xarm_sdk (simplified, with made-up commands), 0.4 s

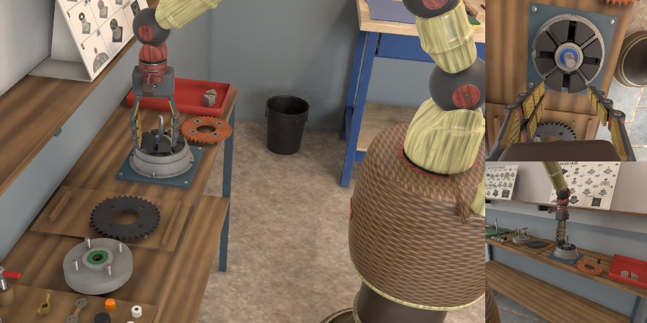R 688 43 114, 0 1 -100, -99 -17 0, 72. Base. Camera 373 1166 800, 7 -84 -54, -99 -12 6
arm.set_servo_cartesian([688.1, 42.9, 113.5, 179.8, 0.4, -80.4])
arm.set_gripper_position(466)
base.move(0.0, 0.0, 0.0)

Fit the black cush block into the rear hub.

arm.set_servo_cartesian([688.4, 43.3, 103.0, 179.8, 0.4, -80.4])
arm.set_gripper_position(418)
